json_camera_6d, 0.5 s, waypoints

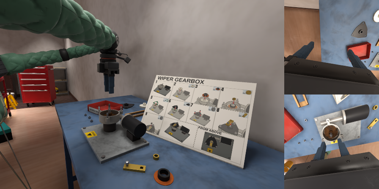R -146 -21 616, -3 98 21, 58 19 -80, 39. L -261 -209 1168, -3 98 22, 44 21 -87, 110. Camera 1183, 3 -98 -22
{"right": {"position": [-0.146, -0.021, 0.616], "rotation": [0.817, -0.097, 0.568, 0.575, 0.189, -0.796], "gripper": 0.039}, "left": {"position": [-0.261, -0.209, 1.168], "rotation": [0.897, -0.067, 0.437, 0.441, 0.211, -0.872], "gripper": 0.110}}

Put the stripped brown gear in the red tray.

{"right": {"position": [-0.151, 0.085, 0.641], "rotation": [0.814, -0.097, 0.572, 0.579, 0.193, -0.792], "gripper": 0.039}, "left": {"position": [-0.261, -0.209, 1.168], "rotation": [0.897, -0.068, 0.438, 0.442, 0.211, -0.872], "gripper": 0.110}}
